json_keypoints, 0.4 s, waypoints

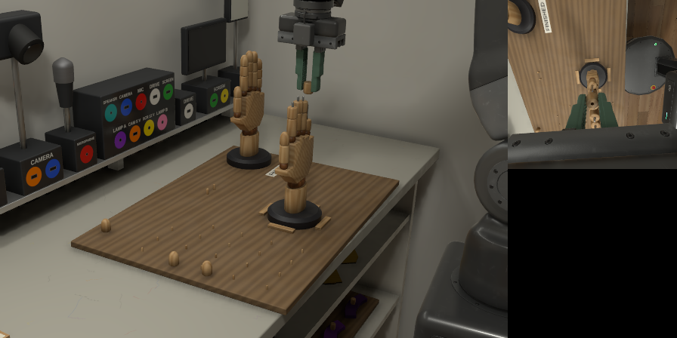R 459 -196 269, 0 0 -100, -100 6 0, 17. Base. Camera 55 940 585, 38 -85 -38, -91 -42 3
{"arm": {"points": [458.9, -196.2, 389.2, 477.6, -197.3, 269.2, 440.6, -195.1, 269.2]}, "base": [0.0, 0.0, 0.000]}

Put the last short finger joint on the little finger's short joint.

{"arm": {"points": [458.7, -196.2, 359.4, 468.9, -196.8, 239.4, 448.9, -195.6, 239.4]}, "base": [-0.2, 0.0, 0.000]}
